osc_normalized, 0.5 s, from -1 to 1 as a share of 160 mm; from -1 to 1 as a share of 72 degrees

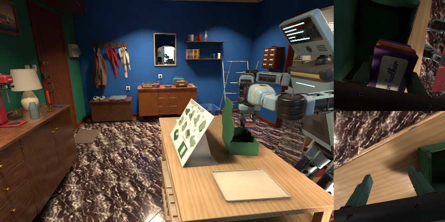R 399 -211 970, 0 0 -100, 0 100 0, 70. L 430 15 966, -1 0 -100, -100 1 1, 55. Base. Camera 786 1101 1351, 12 -95 -28, -99 -12 -1

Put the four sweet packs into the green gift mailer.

[0.000, 0.000, 0.000, 0.000, 0.000, 0.000, -0.26, 0.188, -0.010, -0.178, 0.000, 0.000, 0.000, 0.19, 0.000, 0.000, 0.000]
